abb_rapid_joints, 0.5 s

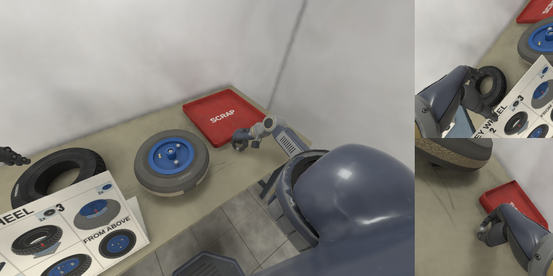R joints 92 50 -82 80 76 -62 -46, 444 -434 826, 0 1 -100, 90 43 0, 4, tips 15 33 124, 16 60 126, 7 45 63, -10 42 56, -22 42 51. L joints 61 79 -54 106 76 -92 17, 476 247 1122, -1 0 -100, -94 34 1, 96, tips 15 12 123, 21 -106 124, 4 -106 125, -13 -107 122, -28 -104 102. Torso joints 596. Base. Camera 100 -42 1456, 57 -35 -74, -53 -85 0
T_ROB_R: MoveAbsJ [91.9,50.2,-82.3,80.5,75.6,-62.3,-46.2], vmax, fine, tool0;
T_ROB_R: g_MoveTo 4.3;
T_ROB_R: Set_thumb [15.1,32.8,124.1];
T_ROB_R: Set_index [15.6,59.6,125.7];
T_ROB_R: Set_middle [6.8,44.7,62.7];
T_ROB_R: Set_ring [-9.9,42.4,55.8];
T_ROB_R: Set_little [-21.9,42.1,50.6];
T_ROB_L: MoveAbsJ [61.1,79.2,-54.2,106.3,76.3,-92.2,16.8], vmax, fine, tool0;
T_ROB_L: g_MoveTo 96.0;
T_ROB_L: Set_thumb [15.0,12.0,123.1];
T_ROB_L: Set_index [21.1,-105.7,124.2];
T_ROB_L: Set_middle [4.0,-106.2,125.3];
T_ROB_L: Set_ring [-12.5,-106.9,121.5];
T_ROB_L: Set_little [-28.2,-104.4,102.2];
Set_torso [596.3];
Set_base [0.0,0.0,0.0];

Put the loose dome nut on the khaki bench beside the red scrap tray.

T_ROB_R: MoveAbsJ [91.8,49.6,-82.8,79.8,75.2,-61.4,-46.8], vmax, fine, tool0;
T_ROB_R: g_MoveTo 0.0;
T_ROB_R: Set_thumb [16.3,45.0,120.4];
T_ROB_R: Set_index [17.9,45.8,120.9];
T_ROB_R: Set_middle [6.7,44.9,63.4];
T_ROB_R: Set_ring [-10.4,41.9,56.5];
T_ROB_R: Set_little [-21.6,42.1,50.4];
Set_base [0.0,-0.1,0.0];
